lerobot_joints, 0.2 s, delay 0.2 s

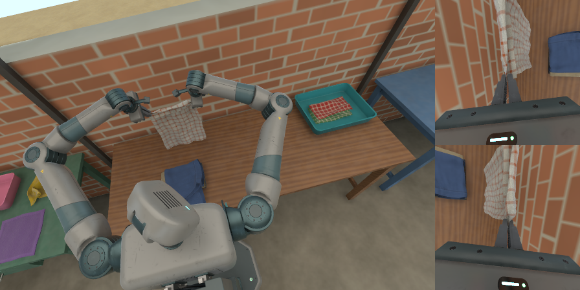R joints 95 34 -71 104 -106 92 -21, 700 -136 470, 50 12 -86, 86 -7 50, 4. L joints 104 32 -83 103 -102 84 -17, 703 106 469, 50 -12 -86, -87 -6 -49, 6. Torso joints 794. Base. Camera -87 -159 1198, 56 -4 -83, -23 -97 -11
{"right_j1.pos": 95.1, "right_j2.pos": 34.5, "right_j3.pos": -70.8, "right_j4.pos": 104.3, "right_j5.pos": -106.4, "right_j6.pos": 92.5, "right_j7.pos": -20.7, "right_grip.pos": 3, "left_j1.pos": 103.8, "left_j2.pos": 32.2, "left_j3.pos": -83.4, "left_j4.pos": 102.6, "left_j5.pos": -101.8, "left_j6.pos": 84.5, "left_j7.pos": -17.0, "left_grip.pos": 5, "t1.pos": 793.5, "forward.pos": 0.0, "left.pos": 0.0, "turn_left.pos": 0.0}

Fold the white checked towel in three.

{"right_j1.pos": 95.1, "right_j2.pos": 34.4, "right_j3.pos": -70.8, "right_j4.pos": 104.4, "right_j5.pos": -106.5, "right_j6.pos": 92.5, "right_j7.pos": -20.6, "right_grip.pos": 3, "left_j1.pos": 103.8, "left_j2.pos": 32.3, "left_j3.pos": -83.4, "left_j4.pos": 102.7, "left_j5.pos": -101.9, "left_j6.pos": 84.4, "left_j7.pos": -16.9, "left_grip.pos": 4, "t1.pos": 793.5, "forward.pos": 4.9, "left.pos": -126.3, "turn_left.pos": -0.1}
